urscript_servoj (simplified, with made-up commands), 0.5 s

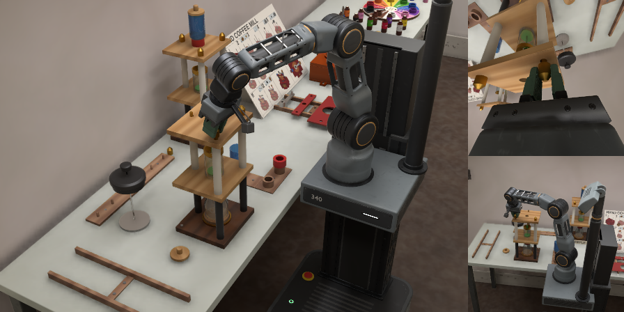R joints 25 8 88 -20 78 75, 435 -241 1215, -4 -34 -94, 99 -11 0, 19. Torso joints 524. Base. Camera 1491 477 2006, -70 -44 -57, -51 86 -3
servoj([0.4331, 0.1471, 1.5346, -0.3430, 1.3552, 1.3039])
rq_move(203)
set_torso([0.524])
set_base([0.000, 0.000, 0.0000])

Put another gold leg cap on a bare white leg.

servoj([0.4334, 0.1472, 1.5579, -0.3440, 1.3327, 1.3124])
rq_move(255)
